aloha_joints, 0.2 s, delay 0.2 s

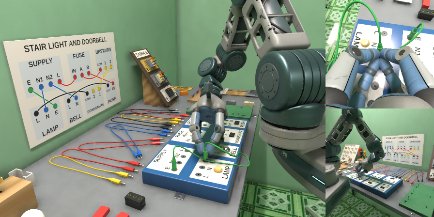R joints -15 106 36 120 -43 64 10, 344 -105 72, 32 68 -66, 45 -72 -53, 2, tips 0 -13 158, 13 0 159, 0 9 157, -9 0 157. Torso joints 571. Base. Camera 551 448 396, -16 -93 -33, -98 18 -5
[-0.254, 1.857, 0.630, 2.099, -0.742, 1.117, 0.175, 0.01, 0.000, -0.013, 0.158, 0.013, 0.000, 0.159, 0.000, 0.009, 0.157, -0.009, 0.000, 0.157, 0.571, 0.000, 0.000, 0.000]

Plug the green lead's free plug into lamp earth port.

[-0.233, 1.848, 0.636, 2.080, -0.746, 1.134, 0.174, 0.00, 0.000, 0.002, 0.151, -0.008, 0.000, 0.147, 0.000, -0.007, 0.148, 0.006, 0.000, 0.148, 0.571, 0.000, 0.000, 0.000]
